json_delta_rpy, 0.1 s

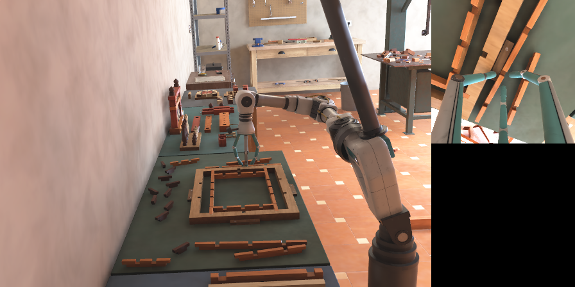R 477 -509 20, 2 3 -100, -6 -100 -3, 35, tips 0 -26 199, 20 11 199, -19 12 199. Base. Camera 548 1381 710, 3 -96 -29, -100 -1 -6

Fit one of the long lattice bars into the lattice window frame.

{"arm": {"position": {"x": -0.2, "y": -1.1, "z": 0.7}, "rotation": {"roll": 0.1, "pitch": 0.0, "yaw": 0.9}, "grip": 0.25, "thumb": {"thumb_x": 0.0, "thumb_y": -0.9, "thumb_z": -0.2}}}
